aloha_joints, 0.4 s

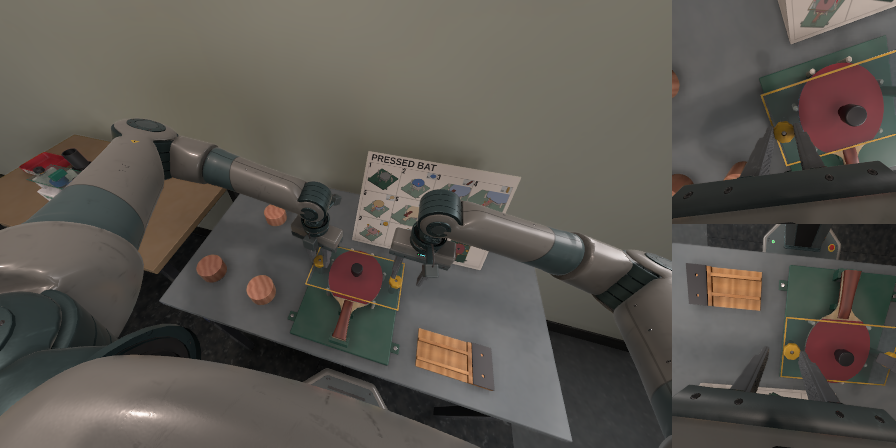R joints 63 28 -81 122 67 -99 93, 456 -75 966, 0 0 -100, 5 100 0, 55. L joints 77 40 -108 121 68 -74 -104, 467 176 909, 0 0 -100, -16 -99 0, 35. Torso joints 841. Base. Camera 128 22 1564, 59 18 -79, 29 -96 0
[1.351, 0.701, -1.877, 2.109, 1.181, -1.285, -1.814, 0.27, 1.096, 0.483, -1.409, 2.125, 1.174, -1.730, 1.628, 0.43, 0.841, 0.000, 0.000, 0.000]

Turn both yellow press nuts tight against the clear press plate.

[1.368, 0.700, -1.898, 2.110, 1.186, -1.269, -2.003, 0.24, 1.106, 0.633, -1.372, 2.304, 1.236, -1.756, 1.656, 0.43, 0.842, 0.000, 0.000, 0.000]
